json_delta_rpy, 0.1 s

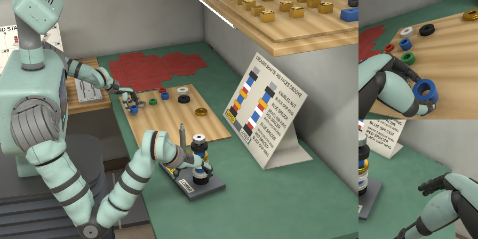R 440 -220 967, 0 34 -94, 100 0 0, 81, tips 13 -10 103, 18 89 104, 3 90 105. L 304 482 846, 26 -27 -93, -72 -69 0, 19, tips 12 -15 104, 13 -58 105, 6 -37 57. Base. Camera 293 -1304 1765, 10 87 -49, 99 -15 -6

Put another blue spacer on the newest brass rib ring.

{"left": {"position": {"x": 6.7, "y": -9.2, "z": 13.4}, "rotation": {"roll": 0.0, "pitch": -0.1, "yaw": -1.0}, "grip": 0.06}}
